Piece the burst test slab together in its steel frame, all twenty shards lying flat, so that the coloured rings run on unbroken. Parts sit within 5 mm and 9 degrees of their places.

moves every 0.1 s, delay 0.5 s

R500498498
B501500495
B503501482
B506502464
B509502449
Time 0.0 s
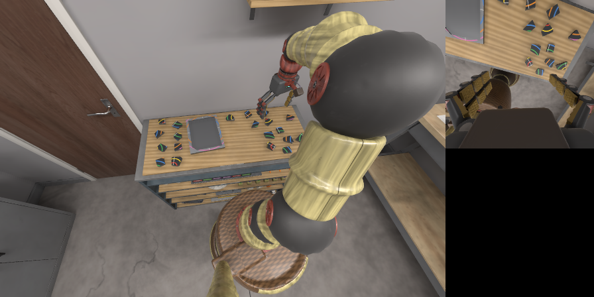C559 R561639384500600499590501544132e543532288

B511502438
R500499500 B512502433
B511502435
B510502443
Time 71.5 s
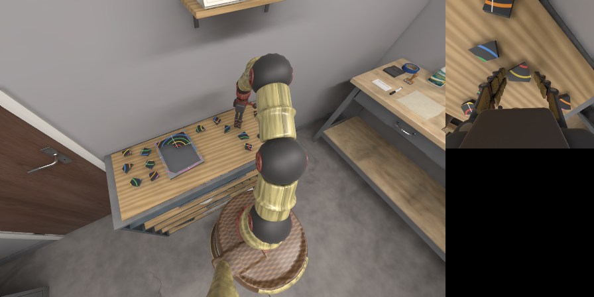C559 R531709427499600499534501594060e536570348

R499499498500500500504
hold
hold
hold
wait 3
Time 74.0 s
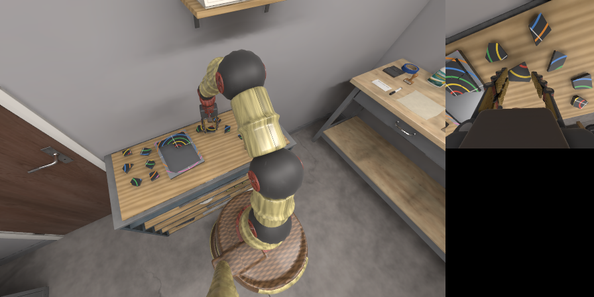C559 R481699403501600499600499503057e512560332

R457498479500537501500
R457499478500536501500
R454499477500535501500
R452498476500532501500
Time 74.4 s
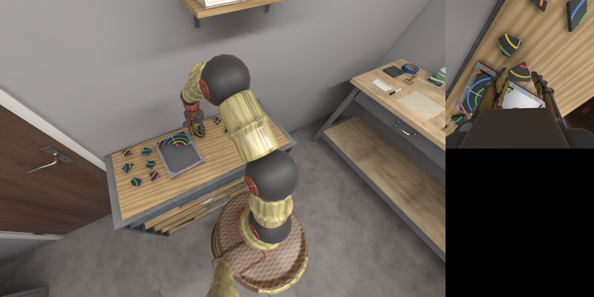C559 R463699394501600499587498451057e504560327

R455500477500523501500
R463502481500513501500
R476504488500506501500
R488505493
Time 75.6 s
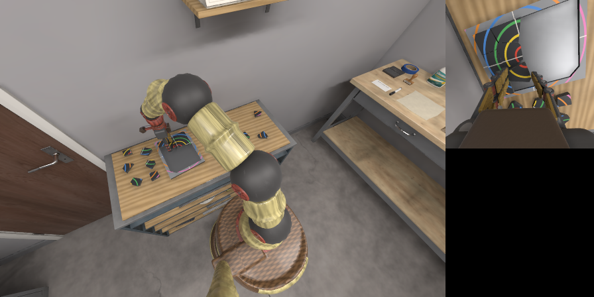C559 R427702377501600499528499404057e486565321

hold
R503498500
hold
hold
hold
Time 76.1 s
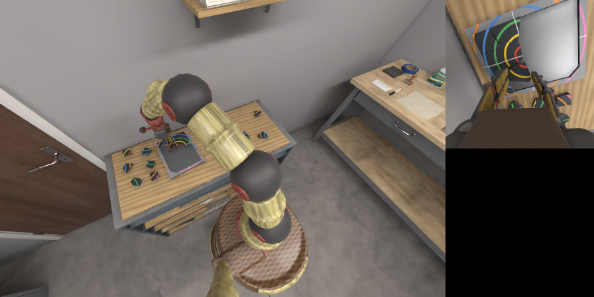C559 R427702377501600499529499404057e486565321

hold
hold
R500500500
R500502500500501500500
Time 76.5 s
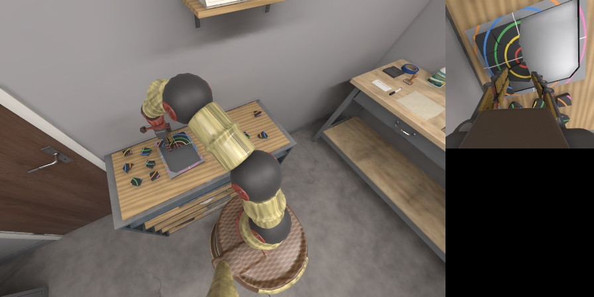C559 R427702378501600499529499404057e486565321

R500503499
R501504499
R502503500
R503502501
R502501501
R501502500
hold
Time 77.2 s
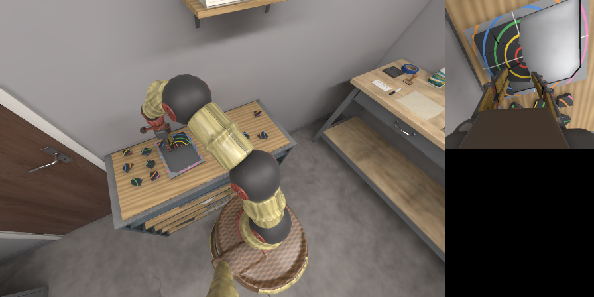C559 R427704378501600499528499404057e485566322

R501500500500500500510
R502498500500500500506
R502498499
hold
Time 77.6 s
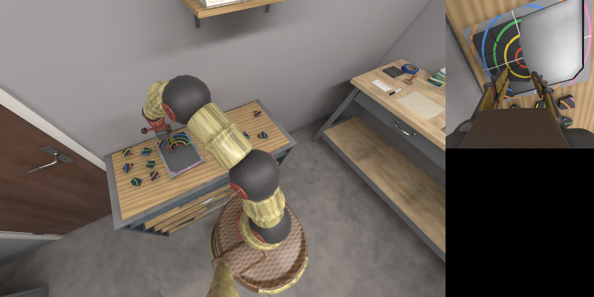C559 R427706378501600499528499404057e485567322

hold
hold
hold
hold
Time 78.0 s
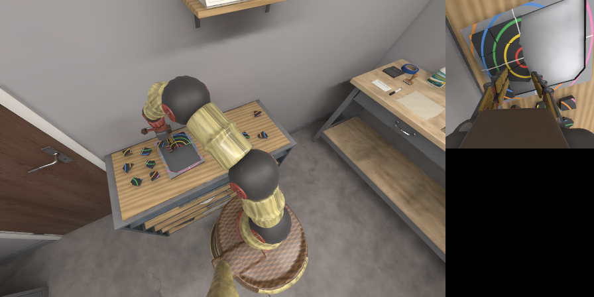C559 R427706378501600499528499404063e485568323

hold
hold
R502490500
R507483501500499500500
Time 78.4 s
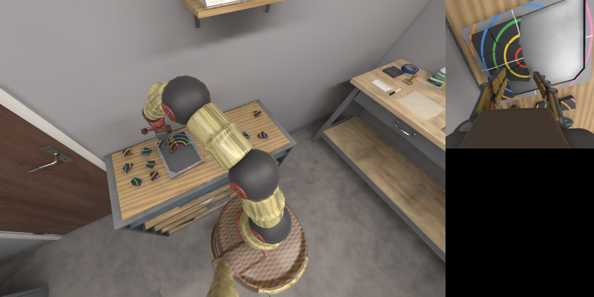C559 R427706378501600499528499404065e485568323

R524483505500496500500
R545491508500492500503
R558496511500484500500
R561498513500475500500
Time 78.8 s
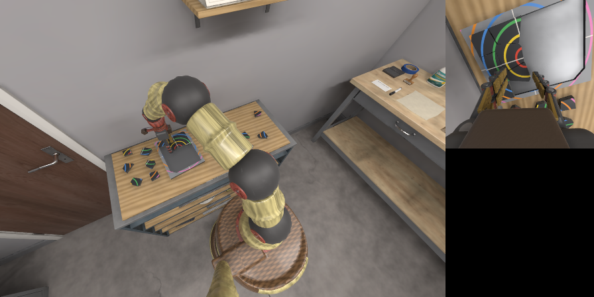C559 R427705378501600499528499404063e485567322

R561498513500468500500
R561499512500465499503
R561498512500463499500
R561499512500463499500
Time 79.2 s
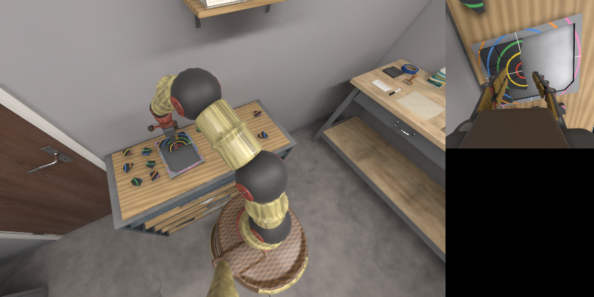C559 R443701381501600499540499408063e494561322

R562499512500463500500
R562499513500463500500
R561498513501463499500
R561498512501463499500
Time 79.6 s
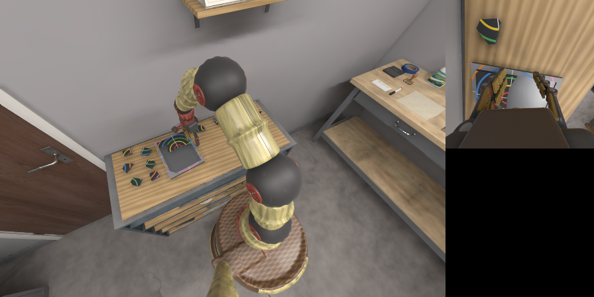C559 R467701387500600499579499438066e507557323

R561498512501462499500
R562499512500463499500
R561500512500467499500
R559500513501472499500
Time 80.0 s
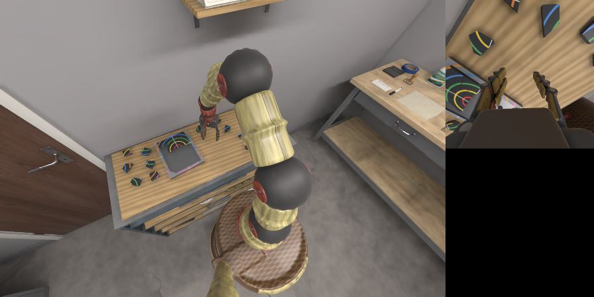C559 R492701392499600499599501487066e519554325

R552501511501480499500
R542504508500488498500
R527506505500495498500
R514507503
